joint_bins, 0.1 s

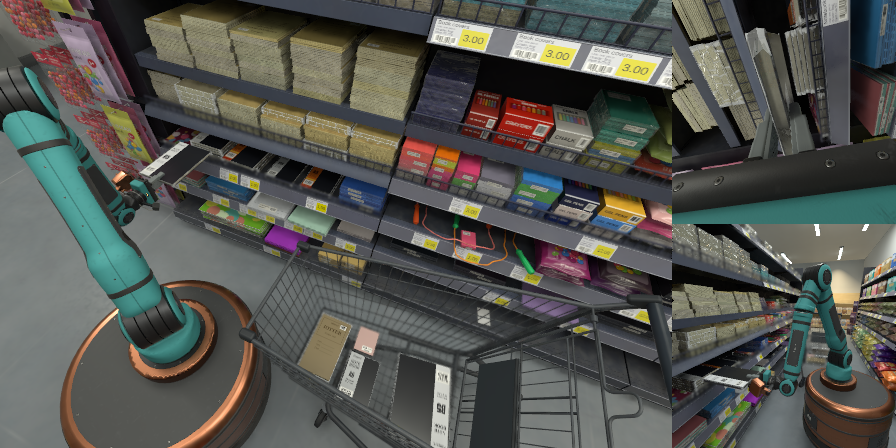R joints -65 29 137 -121 83 79, 493 490 610, 99 13 0, 0 0 -100, 14. Base. Camera -10 -597 1497, 57 29 -76, 50 -87 4

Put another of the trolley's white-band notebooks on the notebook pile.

134 130 124 123 125 127 1 128 128 128
